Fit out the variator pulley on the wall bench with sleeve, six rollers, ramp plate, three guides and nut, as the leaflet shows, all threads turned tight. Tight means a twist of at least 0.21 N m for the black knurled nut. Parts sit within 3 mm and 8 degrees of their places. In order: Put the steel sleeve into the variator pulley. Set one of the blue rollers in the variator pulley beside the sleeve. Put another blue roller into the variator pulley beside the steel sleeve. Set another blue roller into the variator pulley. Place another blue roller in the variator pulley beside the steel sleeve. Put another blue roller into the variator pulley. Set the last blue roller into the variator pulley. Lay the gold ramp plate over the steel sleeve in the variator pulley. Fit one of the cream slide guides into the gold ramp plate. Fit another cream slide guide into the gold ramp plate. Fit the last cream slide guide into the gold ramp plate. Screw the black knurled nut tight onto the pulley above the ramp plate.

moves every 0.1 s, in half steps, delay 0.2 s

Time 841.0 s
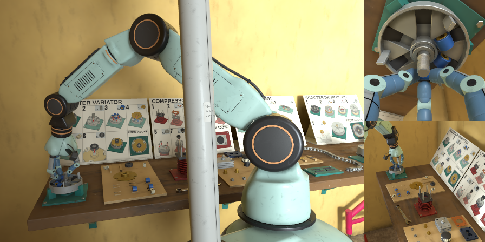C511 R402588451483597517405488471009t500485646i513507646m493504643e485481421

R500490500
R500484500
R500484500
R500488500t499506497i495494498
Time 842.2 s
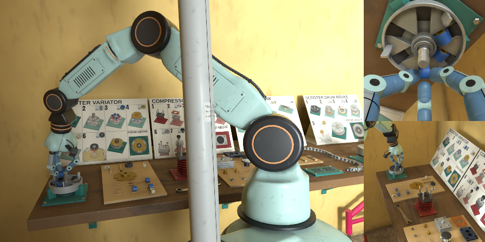C511 R402586451483597517405489471009t500486646i513507647m493504643e486480421

R500510500i494494496
R500506500
R500504500
hold
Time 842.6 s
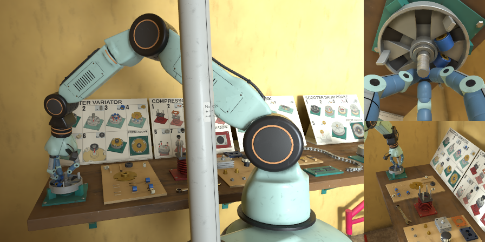C511 R402588451483597517405488471009t500486646i513508647m493504643e485481421

hold
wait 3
Rt500505498
Rt500502499i497497498
Rt500499500i501500500
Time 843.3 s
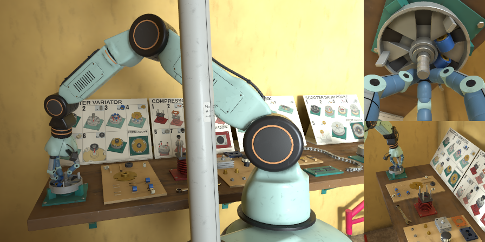C511 R402588451483597517405488471009t500486646i513508647m493504643e485482421

Rt500498500i502501500m498501500
Rt500496500i504502500m496502500
hold
hold
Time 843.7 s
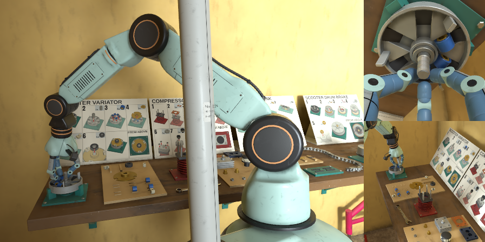C511 R402588451483597517405488471012t500483646i514508646m492505643e485482421

Rt500501500i504502501
Rt500501500
Ri504502501
Ri505502501
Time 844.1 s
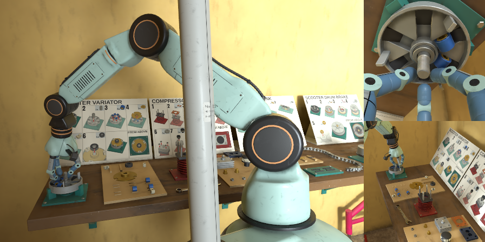C511 R402588451483597517405488471016t500482646i515509646m490506643e485482421

Ri505502502
Ri505502502
Ri505502502
R500492500i506502502
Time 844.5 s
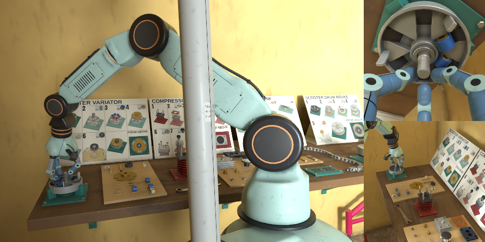C511 R402588451483597517405488471016t500482646i515510646m490506643e485482421

R500480500
R501458498
R503436499i499500500m498501501
R523430500500506500500t500499500i498499499m496502502
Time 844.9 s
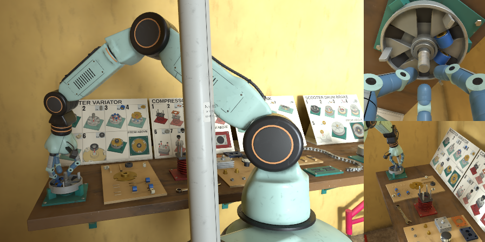C511 R402583451483597517405488471020t500482646i520511648m490506643e487479420

R548440500500512500500t500498500m495503502
R572458500500518500500m495503502
R591476499498524499500t500498500m496503501
R600492498498526499500m497502501
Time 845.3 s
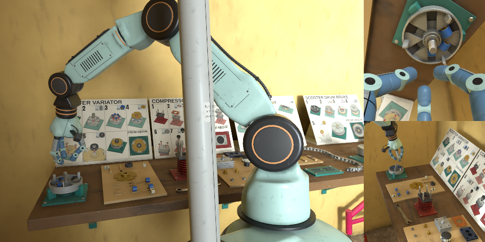C511 R412571451484597518403488478023t500480646i519511647m485508645e496469418

R603502497498526499500
R603508497499526497500
R602512499499526497500
R600518498501526498500
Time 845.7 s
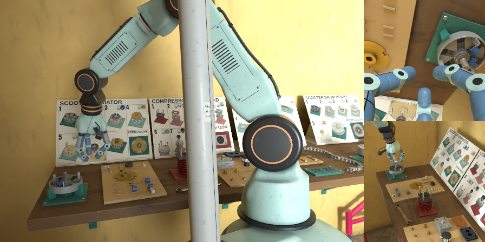C511 R434570450487597520401488498026t500479646i519511647m482510646e510459416

R598526499500526500500
R589538498500524500500
R579550499501520498500
R556554500501514498500
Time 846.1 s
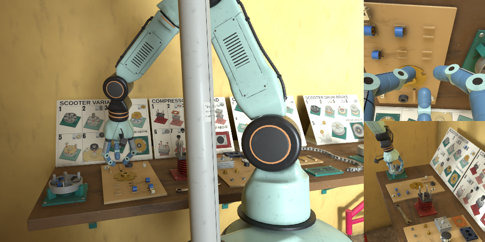C511 R456576450491597522402487517026t500479646i519511647m482510646e520454415

R528548500500508500500
R509534501
R503518499
R500508500
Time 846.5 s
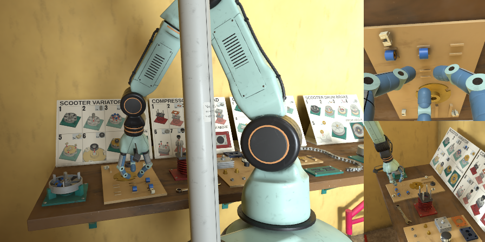C511 R464586450493597523404487524026t500479646i519511647m482510646e518456417

hold
hold
hold
R499508502501496498500
R497518501501494498500
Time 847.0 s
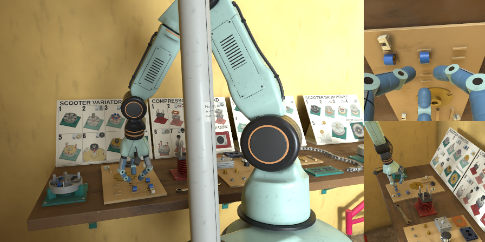C511 R464587450493597523404487524026t500479646i519511647m482510646e517456418

R496524502500492500500
R498526503500492500500
R499526502
R499522502
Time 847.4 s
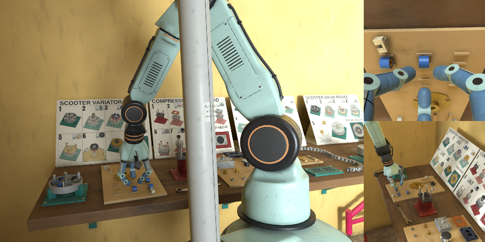C511 R463592450492597523402488518026t500479646i519511647m482510646e514458420

R500514500
R500508500
hold
hold
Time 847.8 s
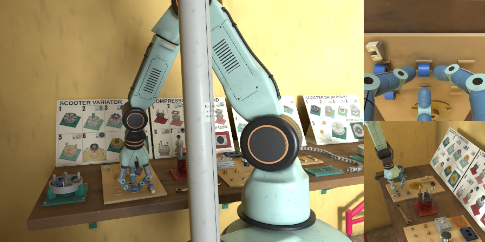C511 R463595450492597523402488518026t500479646i519511647m482510646e511460421

hold
Rt500504500i495497499m504498500
hold
Rt500504500i495498500m504498500
Rt500504500i496498500m504498500
Rt500504500m504498500
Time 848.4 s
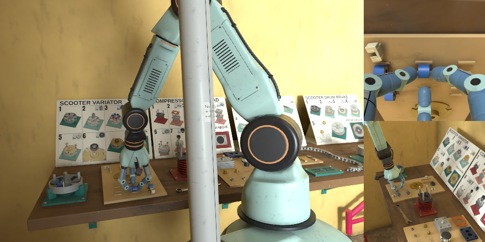C511 R463595450492597523402488518018t500482646i515508646m485509646e511460421

Rt500501499m501499499
Rt500503498i495496497m504497497
Rt500504498i494495496m504497497
Rt500505498i494495496m505497498
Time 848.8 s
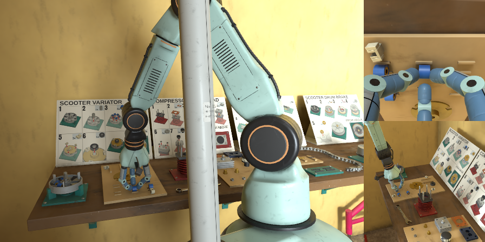C511 R463595450492597523402488518014t500484646i513508647m489507646e511460421

Ri495495497
hold
hold
R500486500i496494498
